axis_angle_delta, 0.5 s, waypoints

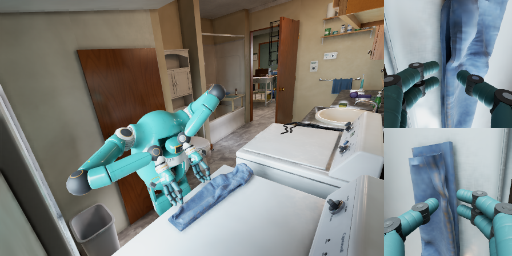R 412 -177 47, 53 5 -85, -84 -8 -53, 23, tips 0 -21 145, 12 19 146, -12 19 146. L 383 17 48, 57 6 -82, 82 6 57, 22, tips 0 20 145, 12 -20 146, -12 -19 147. Base. Camera 972 -467 598, -76 56 -34, 62 78 -11

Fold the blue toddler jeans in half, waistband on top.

right position: -1.3 -0.7 0.9; rotation: -0.07 1.00 0.01 7.7; gripper: 2.3; thumb: 0.0 0.0 0.0; index: 0.0 0.0 0.0; middle: 0.0 0.0 0.0
left position: -1.4 0.2 1.0; rotation: -0.05 1.00 0.07 7.0; gripper: 2.2; thumb: 0.0 0.0 0.0; index: 0.0 0.0 0.0; middle: 0.0 0.0 0.0
